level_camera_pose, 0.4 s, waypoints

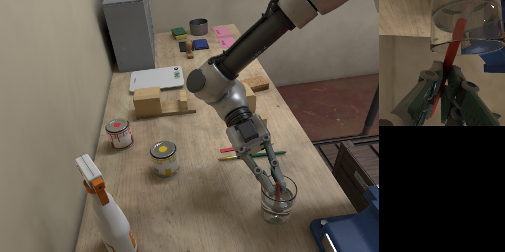R 128 472 390, 32 36 -88, 93 -29 21, 10. Camera 608, -6 62 78, 100 9 0
R532618347532536412593471521010

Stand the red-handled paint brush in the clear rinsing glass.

R532618348532536412593471521033
